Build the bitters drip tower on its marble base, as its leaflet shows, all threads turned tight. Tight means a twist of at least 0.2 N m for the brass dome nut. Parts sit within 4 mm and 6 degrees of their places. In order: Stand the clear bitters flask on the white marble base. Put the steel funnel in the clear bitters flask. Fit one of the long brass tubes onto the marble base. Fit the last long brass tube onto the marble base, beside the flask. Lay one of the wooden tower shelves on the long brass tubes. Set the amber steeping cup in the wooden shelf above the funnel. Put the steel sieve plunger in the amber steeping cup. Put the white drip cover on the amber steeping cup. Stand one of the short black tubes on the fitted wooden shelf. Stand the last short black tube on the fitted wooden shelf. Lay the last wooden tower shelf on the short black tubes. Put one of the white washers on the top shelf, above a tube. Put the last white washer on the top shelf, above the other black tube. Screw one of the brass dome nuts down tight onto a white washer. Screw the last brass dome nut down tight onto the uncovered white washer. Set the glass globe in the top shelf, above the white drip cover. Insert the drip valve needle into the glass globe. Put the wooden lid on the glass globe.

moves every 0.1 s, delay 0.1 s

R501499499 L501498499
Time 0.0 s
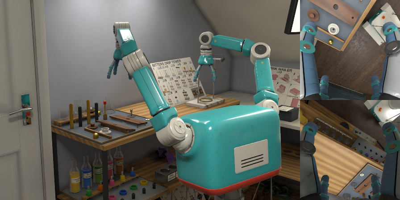C513 R578595777500600499416500445126t500427623i572500623m500572623r428500623e640559745 L470579716500600501583500555126t500573623i573500623m500427623r427500623e488556652

R501497499 L501497499
R501494499e501498502 L501494499e496498499
R500489498e501495503 L501490498e494495499
R501485498e501491503 L500485498e494492499
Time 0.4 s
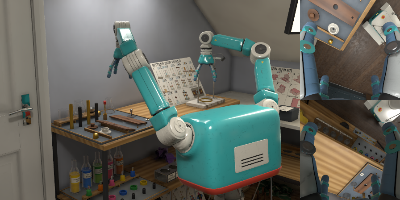C513 R578594777500600499416500446126t500427623i572500623m500572623r428500623e640558745 L470577715500600501584500555126t500573623i573500623m500427623r427500623e488556652

R501482499e501487502 L501482499e496489500
R501479500e501483501 L501478499e497485500
R500476499e500481500 L501475499e499483502
R501472498e499480500 L501472499e501483504
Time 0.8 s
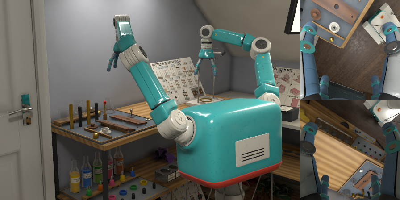C513 R578586777500600499416500446126t500427623i572500623m500572623r428500623e641553746 L470569715500600501583500555126t500573623i573500623m500427623r427500623e486551653

R501471499e499480500 L501471499e502483506
R501473500e499480500 L500473499e502482504
R500475499e499480500 L500475500e504479502
R500476499e500480499 L500477500e504479501
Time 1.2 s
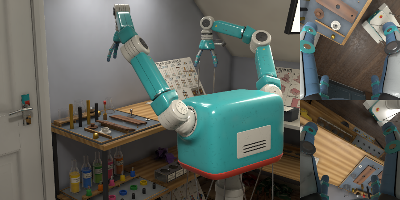C513 R578574776500600499416500446126t500427623i572500623m500572623r428500623e640544746 L470557715500600501583500555126t500573623i573500623m500427623r427500623e487543655

R501476499e500480499 L501475499e506478502
R500476499e500479499 L500475499e506478502
R500476499e500480500 L501476499e505478502
R500478500e501480500 L500478500e501480500
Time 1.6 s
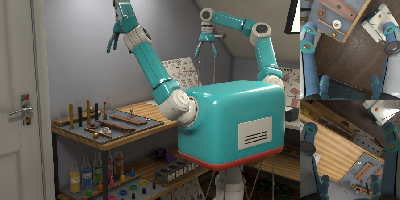C513 R578564776500600499416500445126t500427623i572500623m500572623r428500623e639534746 L470547715500600501583500555126t500573623i573500623m500427623r427500623e490533656

R500478500e501480500 L500478500e501480500
R501477499e500480500 L500476500e503479501
R501475499e500479500 L501475499e504478502
R501476499e500480500 L501476499e504478501
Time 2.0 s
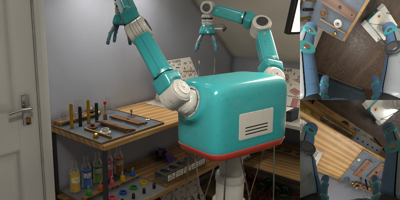C513 R578555776500600499416500445126t500427623i572500623m500572623r428500623e639525746 L470538715500600501583500555126t500573623i573500623m500427623r427500623e491523657

R500476499e500480500 L500477499e503479501
R500476499e500480500 L500477500e503479502
R500477499e500480501 L500477500e502479501
R501477500e500480501 L501475499e503478501
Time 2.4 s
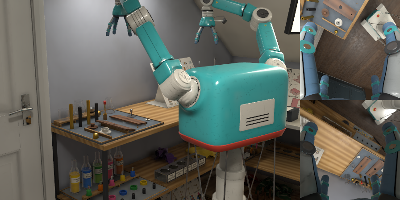C513 R578545777500600499416500445126t500427623i572500623m500572623r428500623e639516746 L470528715500600501584500555126t500573623i573500623m500427623r427500623e493514657

R501475500e500479500 L501474499e504478501
R500475499e499480500 L501475499e503478501
R500477499e500481501 L500477500e501479500
R500477499e500481501 L500476500e500479500
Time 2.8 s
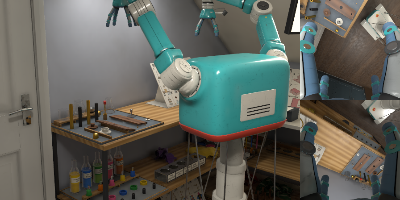C513 R578535777500600499416500445126t500427623i572500623m500572623r428500623e638507747 L470518715500600501584500555126t500573623i573500623m500427623r427500623e494504658

R501477499e501480501 L500476500e500478499
R501477499e500480502 L501476499e500478500
R501477499e500481502 L501477499e499479499
R500480499e501482503 L500480499e495479497
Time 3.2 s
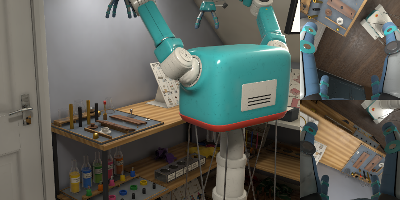C513 R578525777500600499416500446126t500427623i572500623m500572623r428500623e638498747 L470508715500600501583500555126t500573623i573500623m500427623r427500623e494495659

R501484499e502484503 L500484499e494480494
R500488499e502490503 L500488499e497485496
R501492499e500496503 L501492499e500492499
Re500501502
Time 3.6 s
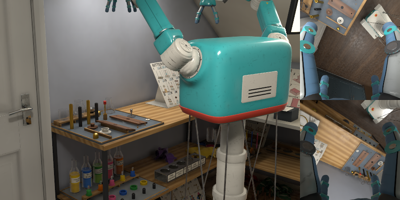C513 R578520777500600499416500445126t500427623i572500623m500572623r428500623e639492749 L470503715500600501583500555126t500573623i573500623m500427623r427500623e493486657

hold
hold
hold
hold
B500500502
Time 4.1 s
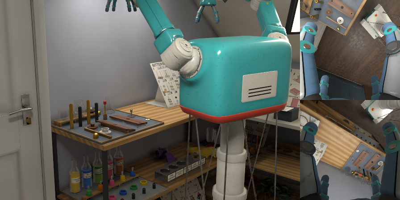C513 R578519777500600499416500445126t500427623i572500623m500572623r428500623e639492749 L470503715500600501583500555126t500573623i573500623m500427623r427500623e493486657

B501500507
B503500515
L500498499 B504500524
R499498499 B505501531
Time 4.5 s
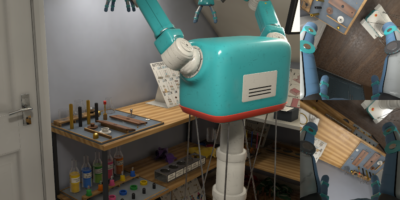C513 R574519777500600499418500443126t500427623i572500623m500572623r428500623e637492751 L468502713500600501582500557126t500573623i573500623m500427623r427500623e493486656

L500498498 B506502537
B507504542
L499499500 B509505547
B510507551
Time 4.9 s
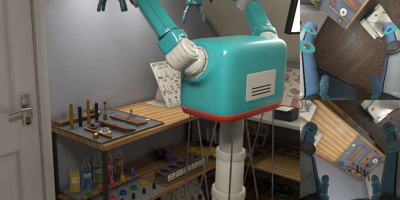C513 R557519778500600500425500433126t500427623i572500623m500572623r428500623e624492758 L460502700499600501574500567126t500573623i573500623m500427623r427500623e491486648

R499499499 L499499499 B511508552
B511510554
B512513556
B513515560
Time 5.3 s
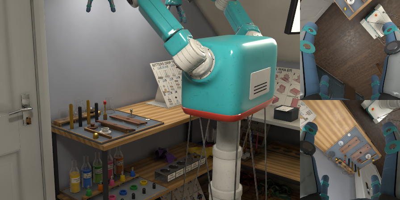C513 R529519774500600500440500420126t500427623i572500623m500572623r428500623e600492768 L449502679499600501560500580126t500573623i573500623m500427623r427500623e491486635

B514518560
R499499499 L499500499 B514520560
B515523560
B516525558
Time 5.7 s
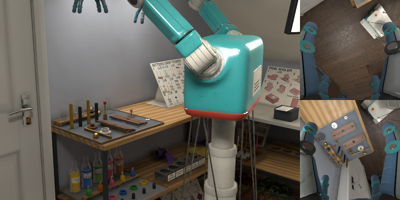C513 R497519762501600500461500408126t500427623i572500623m500572623r428500623e567492774 L442503651499600501538500592126t500573623i573500623m500427623r427500623e494486618

B518528560
R499499499 B519530561
L499499499 B519532562
B519534561
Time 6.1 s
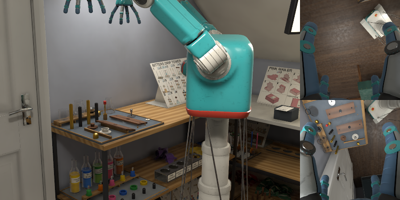C513 R468519744501600500485500401126t500427623i572500623m500572623r428500623e534492772 L442502623499600500515500599126t500573623i573500623m500427623r427500623e500486603

B519537557
B519540554
B517542551
B516544548
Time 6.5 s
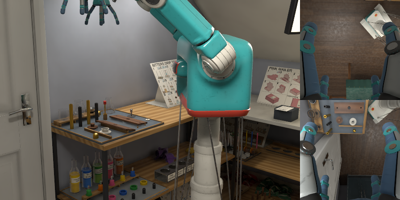C513 R444519720501600500508500400126t500427623i572500623m500572623r428500623e501492762 L446502596499600500492500600126t500573623i573500623m500427623r427500623e507486590

B515546543
B514548537
B512550531
B510552526
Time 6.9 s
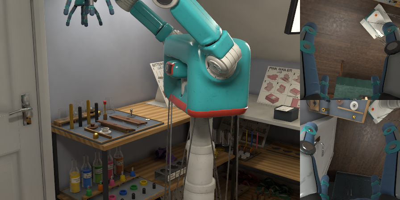C513 R428519697501600500526500404126t500427623i572500623m500572623r428500623e475492749 L454502576499600500473500596126t500573623i573500623m500427623r427500623e515486581

B508554520
R502498501 B507555513
L500498501 B505557506
B503558499
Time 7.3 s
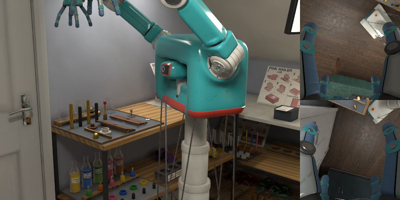C513 R420519681501600500538500407126t500427623i572500623m500572623r428500623e460492737 L460502564499600500462500592126t500573623i573500623m500427623r427500623e521486576

B502559492
L503498502 B500560485
B493560483
B479559500
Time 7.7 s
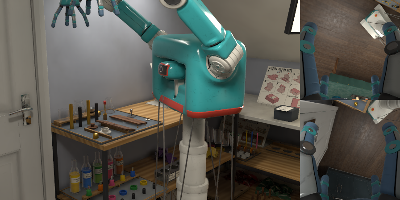C513 R419519682501600501536500407126t500427623i572500623m500572623r428500623e456492735 L456503564499600500463499593126t500573623i573500623m500427623r427500623e521486575

B465554538
R508496498 L509496497 B455552549
B446552555
R501499501 B440551558
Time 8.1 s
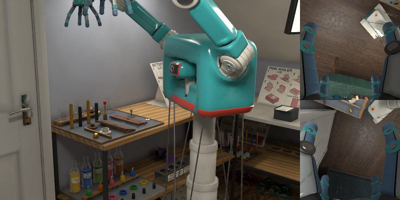C513 R433519685501600500538500407126t500427623i572500623m500572623r428500623e469492741 L473502568499600500462500592126t500573623i573500623m500427623r427500623e531486580

L501498504 B437551560
B437551560
B441551558
B448552554
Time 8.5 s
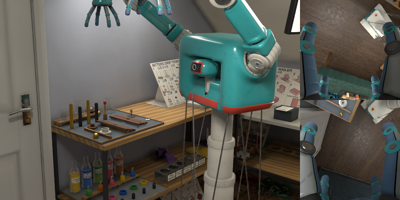C513 R454519685500600500546500411126t500427623i572500623m500572623r428500623e485492743 L505502572499600500453500588126t500573623i573500623m500427623r427500623e561486588

B458552550
L497500500 B470552544
R498500499
hold
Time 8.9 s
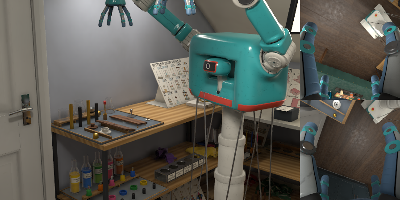C513 R466519685500600500551500414126t500427623i572500623m500572623r428500623e495492745 L523502575499600500449500586126t500573623i573500623m500427623r427500623e580486595

hold
R499499499 L498501499
hold
R503497508
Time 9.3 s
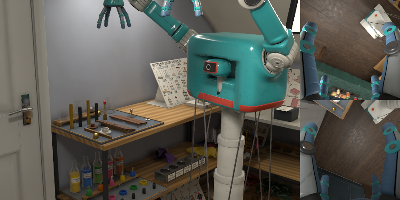C513 R464520678501600501554500416126t500427623i572500623m500572623r428500623e492492738 L525503570499600500445499584126t500573623i573500623m500427623r427500623e585486594

hold
hold
hold
hold
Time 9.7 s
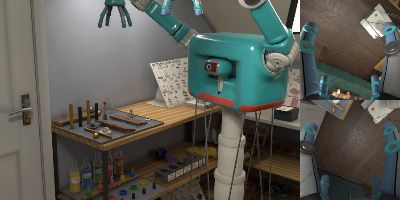C513 R465519677501600501555500417126t500427623i572500623m500572623r428500623e492492740 L527503569499600500444500583126t500573623i573500623m500427623r427500623e585486594

R503502508 B500500499
R503507512500501500500t500504500i496500500m500496500r504500500
R498516521500503500500t500512500i488500500m500488500r512500500 L498501498
R497524527 L501500498
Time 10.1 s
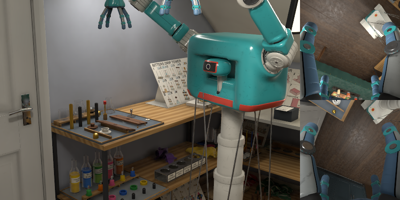C513 R464522681501600501554500416126t500430623i570500624m500570624r430500624e491492742 L526502570499600500445500583126t500573623i573500623m500427623r427500623e584486593

R502526537499503500500t500510499i490500499m500490499r510500499
R503528544499505501500t500507499i490500499m500490499r510500499
R500531545500505500500t500506500i489500500m500489500r511500500 L500498502
R497533543501505499500t500505500i488500500m500488500r512500500 L496500500
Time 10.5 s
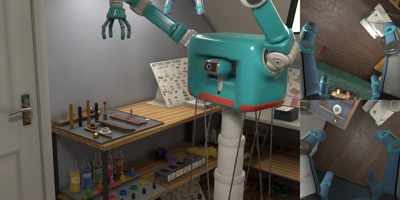C513 R465535697500600500549500413099t500443623i556500623m500556623r444500623e490498760 L528502570499600500444500583126t500573623i573500623m500427623r427500623e586485593

R498533542501505500500t500505500i487500500m500487500r513500500
R500532543500505500500t500507500i488500500m500488500r512500500
R502531544500505500500t500508500i488500500m500488500r512500500
R501531544500504500500t500509500i494500500m500493500r507500500
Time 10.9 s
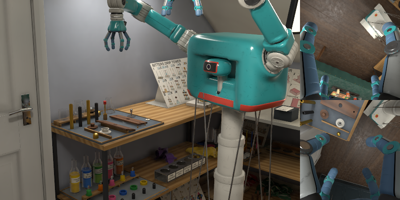C513 R465550715500600500543500410078t500450623i542500623m500542623r458500623e493507779 L528502570499600500444500583126t500573623i573500623m500427623r427500623e585486594

R499532543500504500500t500509500i495500500m500495500r505500500
R498532542500505500500t500512500i496500500m500496500r504500500
R499531542500505500500t500503500i493500499m500493499r507500499
R500531543500504500500t500514496i476500492m500476492r524500492 L501498501
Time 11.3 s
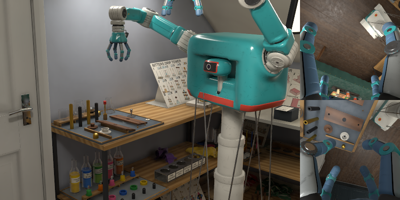C513 R465564734500600500536500407059t500462623i535500623m500535623r465500623e500516794 L527502570499600500444500583126t500573623i573500623m500427623r427500623e585486594

R499531544500504500500t500502500i498500500m500498500r502500500
R497531543501505500500t500514497i486500496m500486496r514500496
R495530543501505500500t500498502i511500503m500511503r489500503
R494529544500505501500i509500502m500509502r491500502e522515517
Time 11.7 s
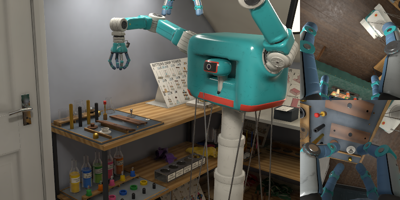C513 R464578753501600500530500405037t500472621i523500620m500522620r478500620e511523805 L527502570499600500444500583126t500573623i573500623m500427623r427500623e585486594

R493528545500505501500
R492525542500504500500
R495515527
hold
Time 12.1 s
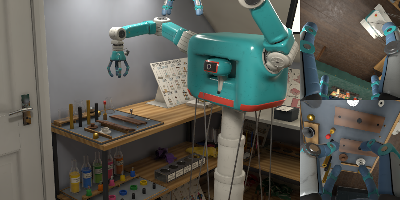C513 R461590771501600500524500403052t500467623i533500623m500532623r468500623e519528811 L528502570499600500444500583126t500573623i573500623m500427623r427500623e585486594

hold
hold
hold
hold
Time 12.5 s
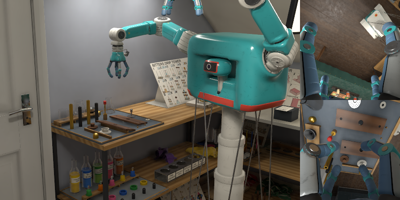C513 R461590771500600500524500403052t500467623i533500623m500533623r467500623e520528812 L527502570499600500444500583126t500573623i573500623m500427623r427500623e585486594

hold
R501498500
hold
hold
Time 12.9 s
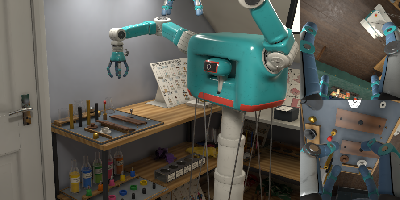C513 R461590771500600500524500403052t500467623i533500623m500533623r467500623e520528812 L527502570499600500444500583126t500573623i573500623m500427623r427500623e585486594

hold
R500498501 L501499501 B496501495
B488501481
B479501470
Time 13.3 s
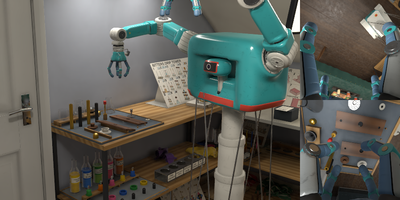C513 R463590774501600500522500402052t500467623i533500623m500533623r467500623e522528813 L525503571499600500446500584126t500573623i573500623m500427623r427500623e585486594

L505496505 B476499470
B481497479
hold
L493502495
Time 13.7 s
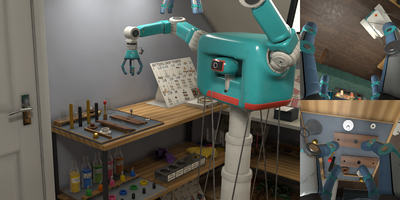C513 R480590789500600500515500401052t500467623i533500623m500533623r467500623e540528822 L528502583498600499452500588126t500573623i573500623m500427623r427500623e585486600

hold
hold
hold
hold
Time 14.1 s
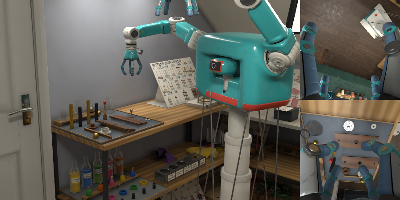C513 R479590789500600500514500401052t500467623i533500623m500533623r467500623e542528823 L525502582499600500453500588126t500573623i573500623m500427623r427500623e585486600

hold
hold
hold
hold
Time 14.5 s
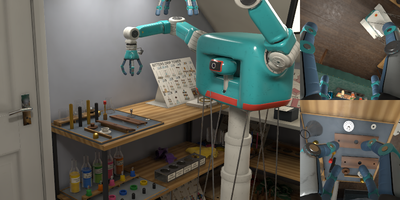C513 R478590789500600500514500401052t500467623i533500623m500533623r467500623e542528823 L524503582499600500453500588126t500573623i573500623m500427623r427500623e585486600

R498501504 B500500500
R491504506
R482509511
R475514516
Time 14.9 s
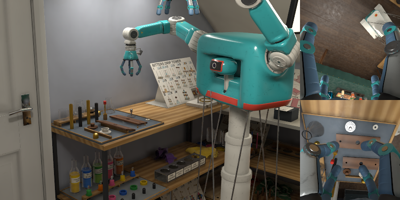C513 R476592791500600500514500401052t500467623i533500623m500533623r467500623e541528823 L525502582499600500453500588126t500573623i573500623m500427623r427500623e585486600

R469518521
R465519523
R463520524
R464520524
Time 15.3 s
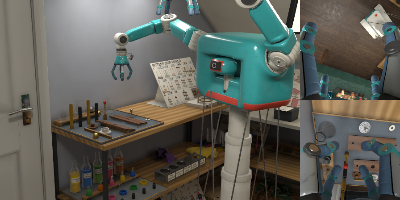C513 R462600800501600500514500401052t500467623i533500623m500533623r467500623e531525818 L525502582499600500453500588126t500573623i573500623m500427623r427500623e585486600

R469519521
R474519518
R478520515
R483523512499500500500
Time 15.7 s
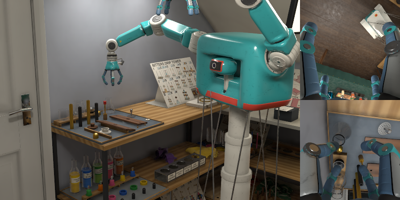C513 R449609809501600500514500401052t500467623i533500623m500533623r467500623e516526809 L525502582499600500453500588126t500573623i573500623m500427623r427500623e585486600

R488526509
R493527506
R497521503
R499513501
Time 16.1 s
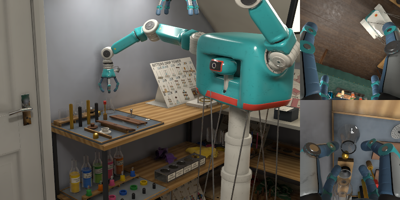C513 R444621813501600499514499401052t500467623i533500623m500533623r467500623e508533802 L524502582499600500453500588126t500573623i573500623m500427623r427500623e585486600

R500506500
hold
hold
hold
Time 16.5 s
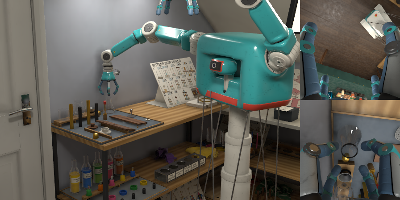C513 R444623813501600499514499401052t500467623i533500623m500533623r467500623e506535801 L525502582499600500453500588126t500573623i573500623m500427623r427500623e585486600

R501503500
R501509500
R500515500500500501500
R500518501t500504500i496500500m500496500r504500500
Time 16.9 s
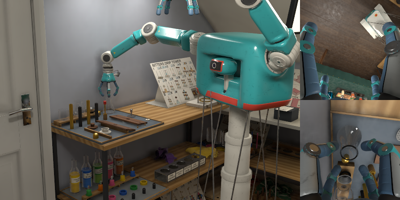C513 R444626813500600499514499401052t500467623i533500623m500533623r467500623e505536801 L525502582499600500453500588126t500573623i573500623m500427623r427500623e584486600

R500515500t500505500
R500510500t500505500i496500500m500496500r504500500
R500504500t500505500i496500500m500496500r504500500
Rt500505500i496500500m500496500r504500500
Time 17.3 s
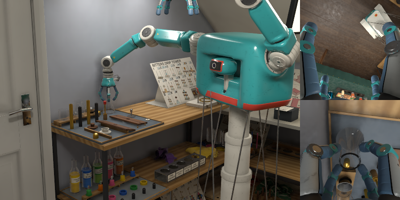C513 R443632813500600499514499401044t500472623i529500623m500529623r471500623e504541799 L525502582499600500453500588126t500573623i573500623m500427623r427500623e584486600

Rt500505500i496500500m500496500r504500500
Rt500505500i496500500m500496500r504500500
Rt500505500i496500500m500496500r504500500
R501499500t500500499i496500500m500496500r504500500
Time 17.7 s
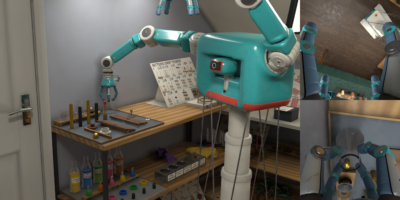C513 R443632813500600499514499401034t500477623i525500623m500525623r475500623e504541799 L525502582499600500453500588126t500573623i573500623m500427623r427500623e584486600

Rt500499499i496500500m500501500r504500500
Ri498500500m500501500r499500500
Rt500507498i495500498m500494498r505500498
Rt500511497i488500495m500486495r512500495
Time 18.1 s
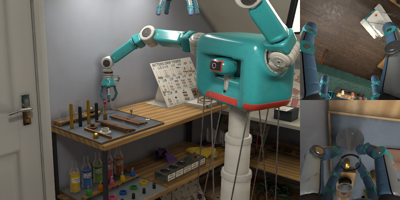C513 R443632813500600499514499401035t500476623i523500623m500525623r476500623e504541799 L525502582499600500453500588126t500573623i573500623m500427623r427500623e584486600

R501498500t500513495i484500492m500482492r517500492
R501492500
R501484499i485500493r516500493
R505476494501499500500i486500494m500484493
